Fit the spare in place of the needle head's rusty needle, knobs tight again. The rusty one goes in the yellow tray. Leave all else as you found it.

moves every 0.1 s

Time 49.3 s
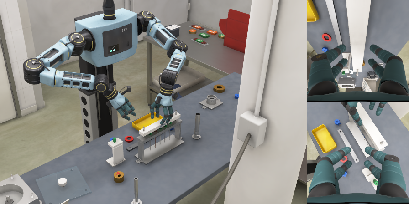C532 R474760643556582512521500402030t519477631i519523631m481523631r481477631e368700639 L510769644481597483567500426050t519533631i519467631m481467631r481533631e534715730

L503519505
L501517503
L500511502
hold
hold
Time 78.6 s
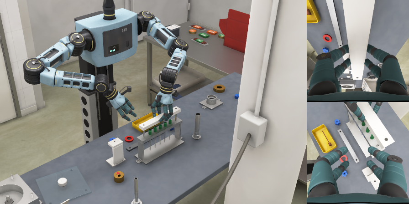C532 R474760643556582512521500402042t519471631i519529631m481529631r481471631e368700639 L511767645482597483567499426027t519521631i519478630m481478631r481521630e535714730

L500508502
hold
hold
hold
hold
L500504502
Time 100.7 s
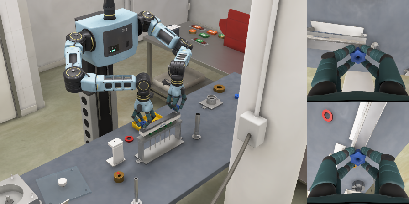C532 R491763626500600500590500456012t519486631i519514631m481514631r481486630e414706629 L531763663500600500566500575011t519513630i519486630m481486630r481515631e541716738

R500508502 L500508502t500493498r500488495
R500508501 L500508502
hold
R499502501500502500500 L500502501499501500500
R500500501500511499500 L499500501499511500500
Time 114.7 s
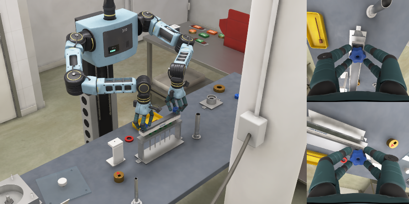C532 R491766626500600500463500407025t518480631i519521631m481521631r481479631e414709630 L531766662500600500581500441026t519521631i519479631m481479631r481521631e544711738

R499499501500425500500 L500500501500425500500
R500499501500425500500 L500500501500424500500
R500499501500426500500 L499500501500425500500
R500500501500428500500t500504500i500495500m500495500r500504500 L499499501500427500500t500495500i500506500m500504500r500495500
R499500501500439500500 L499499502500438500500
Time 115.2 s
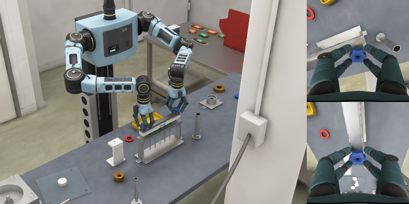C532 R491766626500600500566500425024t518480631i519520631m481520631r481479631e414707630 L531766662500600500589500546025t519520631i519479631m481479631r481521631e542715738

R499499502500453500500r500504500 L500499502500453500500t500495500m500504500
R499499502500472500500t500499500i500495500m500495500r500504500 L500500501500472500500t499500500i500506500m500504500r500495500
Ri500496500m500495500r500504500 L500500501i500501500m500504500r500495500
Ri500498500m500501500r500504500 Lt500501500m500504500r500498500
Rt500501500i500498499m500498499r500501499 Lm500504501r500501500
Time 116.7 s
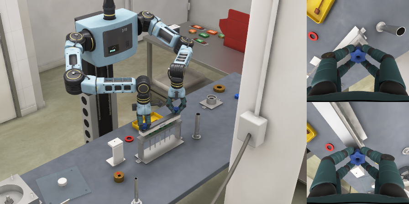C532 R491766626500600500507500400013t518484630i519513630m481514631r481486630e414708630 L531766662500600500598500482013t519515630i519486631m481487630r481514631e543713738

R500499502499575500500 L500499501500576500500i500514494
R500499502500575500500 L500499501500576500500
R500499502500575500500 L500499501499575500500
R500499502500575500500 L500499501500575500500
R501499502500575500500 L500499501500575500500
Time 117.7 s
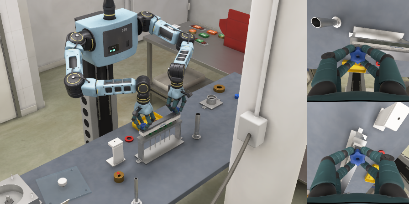C532 R491766627500600500416500554013t519485630i519513631m481514631r481486630e414714632 L531766663500600500426500433013t519515630i519486631m481487631r481513631e545707738

R500499501500575500500 L500499500500575500500
R500499501500576500500 L500499500500575501500
R500499501500576500500 L500499500500575500500
R500499501500575500500 L500499500500576500500
R500499501500575500500 L500499500500576500500
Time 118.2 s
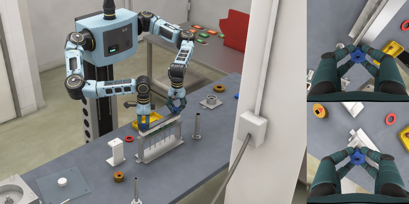C532 R491766627500600500511500599013t519485630i519513631m481514631r481486630e414717633 L531766663500600500407500537013t519515631i519486631m481487631r481514631e545704738

R500499501500573500500 L499499500500573500500
R500499501500562500500 L499499500500562500500
R500499501500547500500t500504499i500492497m500491497r500509497 L499499501500547501500t500495498i500511496m500508497r500490496
R500499501500528500500t500501500i500497499m500497499r500503499 L499499501500528501500t500498499i500504499m500503499r500497499
Rt500499500i500501500m500501500r500499500 L499499501500514500500t500501500i500499500m500499500r500501500
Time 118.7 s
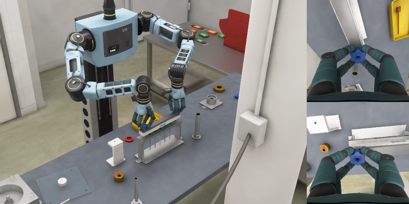C532 R491766627500600500581500558013t519484630i519513631m481514631r481485631e415720634 L531766663500600500465500594014t519515631i519486631m481487631r481514631e545703738

Rt500497500i500503500m500503500r500497500 Lt500503500i500497500m500497500r500503500
Rt500497500i500504500m500504500r500497500 Lt500505500i500495500m500495500r500505500
Lr500504500
Rr500498500 Lm500496500
Ri500503500m500503500r500498500 Li500498500m500497500r500502500
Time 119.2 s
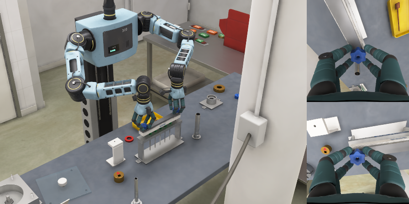C532 R491766626500600500583499555021t519481630i519518631m481518631r481481631e415720634 L531766662500600500469500595024t519521631i519480631m481482631r481519631e545703738

Ri500503500r500498500 Lm500497500
Rt500499500r500498500
Ri500502500m500502500 Li500499500r500501500
hold
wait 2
R499499501500489500500 L500499501500489500500
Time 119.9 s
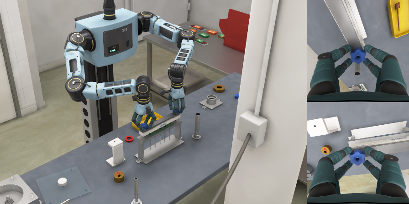C532 R491766627500600500583499556025t519480630i519521631m481521631r481479631e415720634 L531766663500600500468500595026t519521631i519479631m481479631r481521631e545703738

R499499501500476500500 L500499501500475500500
R499499501500456500500 L500500501499456500500
R499500501500441500500 L499500502499440500500
R500499501500430500500 L499500502499430500500
R500499501499426500500 L499499502500426500500
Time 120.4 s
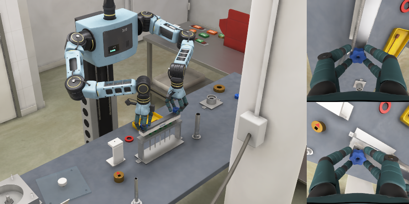C532 R491766626500600501523499597025t519480630i519521631m481521631r481479631e415718633 L531766663500600500412500548026t519521631i519479631m481479631r481521631e545704738

R500499502500425500500 L500499501500426500500e497509499
R499499501500425500500 L500499501500425500500
R499499502500425500500 L499500501500425500500
R500499501500425499500 L499500502499425500500
R500499501500425499500 L499499502499425500500
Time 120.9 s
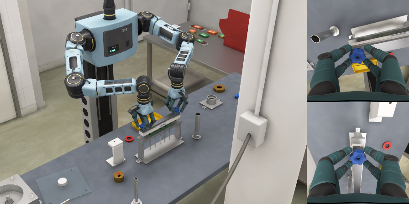C532 R491766627500600500423500564025t519480630i519521631m481521631r481479631e414714632 L531766662500600500418500443026t519521631i519479631m481479631r481521631e544707738

R499499501500426499500 L500499502500425499500
R499499501500426500500 L500500501500425500500
R499499502500425500500 L500500501500425500500
R500500501500425500500 L500500501500425500500
R500500501500425499500 L500499501500425500500
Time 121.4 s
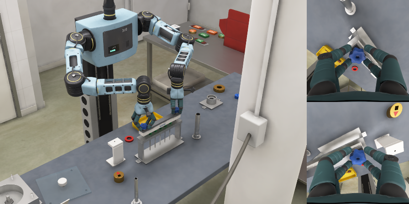C532 R491766626500600500408500460025t519480630i519521631m481521631r481479631e414711631 L531766662500600500515500401026t519521631i519479631m481479631r481521631e544709738

R500499501500425499500 L499499502500425500500
R499499502500425499500 L499499502500425500500
R499499501500425499500 L499499501500425500500
R499499501500425500500 L500500501500425500500
R500499501500425500500 L500500501500425500500
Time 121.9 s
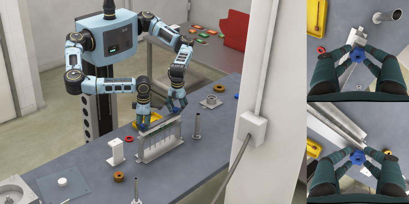C532 R491766626500600500495500400025t519480630i519521631m481521631r481479631e414709630 L531766662500600500595500469026t519521631i519479631m481479631r481521631e543712738

R500499501500425500500 L500500501500425500500
R500499501500425499500 L499499502500425500500
R499500501500428499500t500504500i500496500m500495500r500505500 L499500502500428500500t500496500i500506500m500504500r500495500
R499499501500439500500 L499499501500439500500
R499499502500453500500i500496500 L500500501500454500500t500496500m500504500r500495500
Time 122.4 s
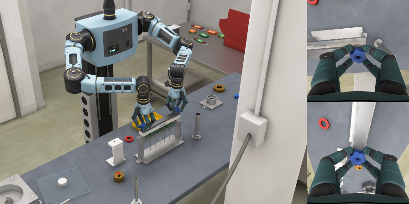C532 R491766626500600500583500444019t519483631i519518631m481518631r481483631e414707629 L531766662500600500576500565019t519518631i519483631m481482631r481518631e542715738

R500499502500472500500i500496500m500495500r500505500 L500499501500472500500t500496500i500506500m500504500r500494500
Rt500498500i500496500m500495500r500505500 Lt500501500i500501499m500504500r500500499
Ri500496500m500501500r500499500 Lm500504500
Rt500499501i500499500m500499500r500502500 Li500500499m500504500
Rt500507498i500491496m500490496r500511495 Lm500505500
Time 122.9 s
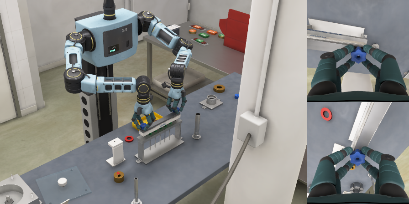C532 R491766626500600500591500459018t519482631i519515631m481516631r481483632e414706629 L531766662500600501564500577018t519519631i519484631m481486631r481517631e541716738

R500500501500502500500t500513496i500482492m500481492r500520491 L500499502500502500500t500497499i500505498m500505498r500495498
R499499501500511500500t500516493i500477488m500476488r500525487 L500499502500511500500t500490497i500514495m500513494r500485495
R500499502499524500500t500508497i500485494m500484493r500517493 L500499502500523500500t500488496i500517493m500516492r500482493
R499499502499542500500 L500499502500542500500r500484494
R500499502500558500500 L500499502500557500500i500516493
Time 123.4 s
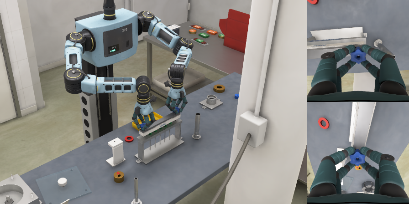C532 R491766626500600500573500432011t519486630i519513630m481513630r481486630e414707629 L531766662500600501585500553013t519515630i519486630m481489630r481514630e542715738

R500499502500569500500t499508497i500485493m500484493r500518492 L500499502500568500500i500518492m500516492r500484493
R500499502500573500500t499510496i500482492m500481491r500520491 L500499502500572500500t499490496i500520491m500518491r500482492
R500499502500574500500t499511495i500480490m500479489r500522489 L500499502499573500500t499488495i500522489m500520490r500480491
R500499502500574500500t500512495i500479490m500478489r500523489 L501499502500573500500i500523489r500479491
R500499502500575500500 L501499502500573500500
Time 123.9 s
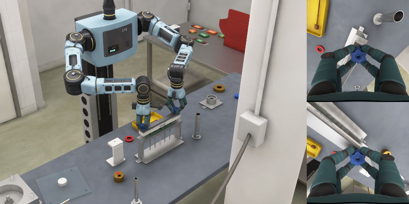C532 R491766626500600500475500403010t519486629i519513630m481513630r481486630e414709630 L531767663500600501588500452012t519515630i519486630m481489630r481513630e543712738

R500499502500575500500 L501499501500573500500
R500499502500575500500 L501499501500573500500
R501499502500574500500 L501499501500573500500
R501499502500574500500 L501499501499573500500
R501499501500574500500 L501499501499573500500
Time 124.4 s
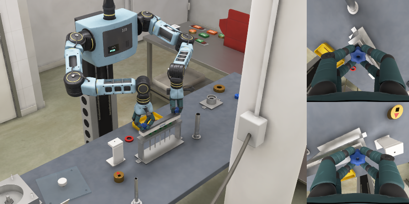C532 R491767626500600500402500478010t519486629i519513630m481513630r481487630e414712631 L531767663501600500500500400012t519514630i519486630m481489630r481513630e544708738

R501499501500575500500 L501499500500573500500
R501499501500575500500 L501499500500573500500
R501499501500575500500 L501499500500573500500
R501499501500574500500 L500499500500573500500
R501499501500574500500 L500499499500573501500i500524488r500481490
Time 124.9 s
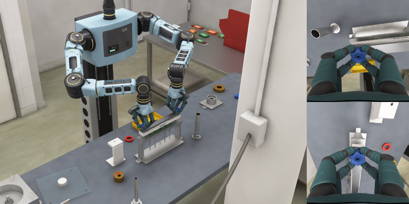C532 R491767627500600500436500577009t519487629i519511630m481513630r481488630e414715632 L531767663501600500412501453012t519514630i519486630m481490630r481513630e545706738

R501499501500573500500 L500499499500572501500
R500498501500562500500 L499499499500561501500
R500498501500547500500 L499499499499546500500
R500498501500529500500 L498499500500528500500
L498498500
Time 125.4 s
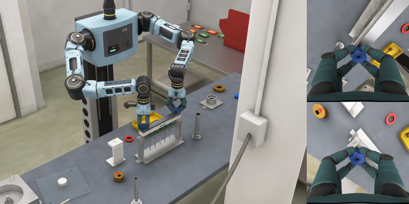C532 R491767627500600500503500600007t520487629i519510630m481512630r481488630e414717633 L531767663500600500403500522010t520513629i519487630m481492629r481513630e545704738

Lm501515492r501480490
Li500522489m500517490
R500498500
hold
Rt500506498i500491496m500489496r500511496 Lt499493497i500518492m500513493r500484493
Rt500499500i500499500m500499500r500499500 Lt499505500i500502498m500496499r500500498
Rt500498500i500502500m500502500r500498500 Lt498520502i500482501m500477502r500518501
Rt500496500i500504500m500504500r500496500 Lt498525502i500476501m500470502r500525501
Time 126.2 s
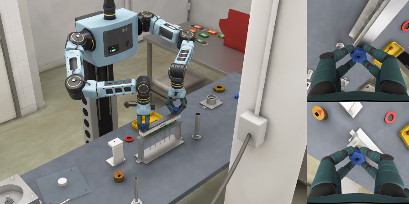C532 R491766627500600500505500600011t520485630i519512630m481514631r481487630e414717633 L531766663500600500403500524026t520523630i519480631m481483630r481520630e545704738

R500499500t499489501i500513500m500512500r500487500 Lt499524501i500474500m500469501r500527501
Rt499473501i500529500m500527500r500472500 Lt499511500i500485500m500482500r500516500
Rt499479501i500532499m500529499r500470499 Li500494500m500493500r500506500
Rt499487500i500522499m500518499r500483499 Lt500499500m500499500
Ri500506500m500505500r500495500 Lt500499500m500501500r500499500
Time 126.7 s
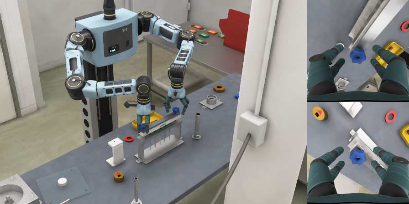C532 R491766626500600500506500600064t519462631i519542630m481541630r481459630e415717633 L531766662500600500403500525061t519539631i519461631m481461631r481539631e545704738

Ri500498501r500502501
Ri500496501m500497501
Lm500501500
Rm500499500r500501500
hold
R499493502 L500494502
R499483502 L500483501
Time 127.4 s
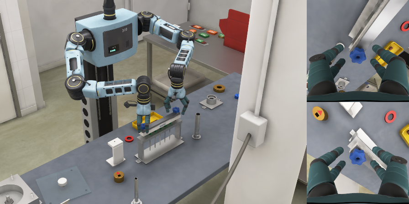C532 R491766626500600500506500600061t518462631i519539631m481538631r481462631e415717633 L531766663500600500403500525061t519538631i519462631m481462631r481539631e545704738

R495471500498500498500 L501471505497500499500
R489462499494500495500 L503462513492500497500e516489521
R478463496489500490500 L507463523486500493500
R467472494483500485500 L511472534480500489500
R459482493479500483500 L514482541476500487500
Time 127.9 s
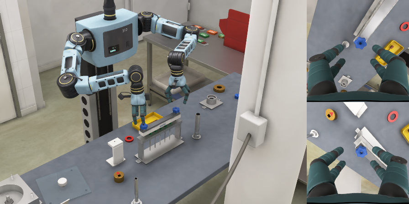C532 R485753624510599489507511599061t518462631i519539631m481538631r481462631e404713630 L533753668507599486404511524061t519538631i519462631m481462631r481539631e552700749

R456487492477500481500 L515487544474500487500
R460490493479500483500 L513490541476500488500
R467492495482500486500 L510492534480500490500
R478495497488500490500 L506495523486500493500
R488497498 L504498512
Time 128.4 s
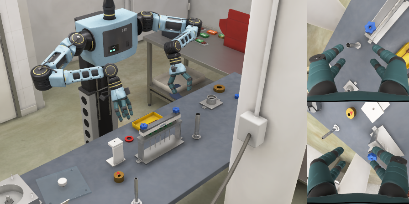C532 R470748621533586461513537592061t518462631i519539631m481538631r481462631e376706635 L539748683524586455407534516061t519538631i519462631m481462631r481539631e558700777

hold
hold
R500500501 L500500501500500500500
hold
hold
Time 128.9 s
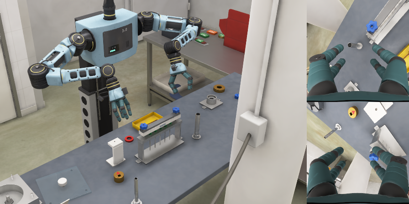C532 R469748620534585460514538592061t518462631i519539631m481538631r481462631e374705636 L540748684525585453408535516061t519538631i519462631m481462631r481539631e558700779

hold
hold
hold
hold
hold
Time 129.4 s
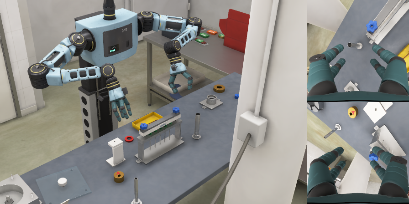C532 R469748620534585460514538592061t518462631i519539631m481538631r481462631e374705636 L540748684525585453408535516061t519538631i519462631m481462631r481539631e558700779

hold
hold
hold
hold
hold
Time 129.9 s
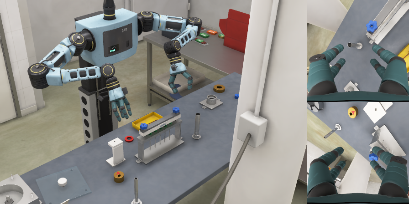C532 R469748620534585460514538592061t518462631i519539631m481538631r481462631e374705636 L539748684525585453408535516061t519538631i519462631m481462631r481539631e558700779

done
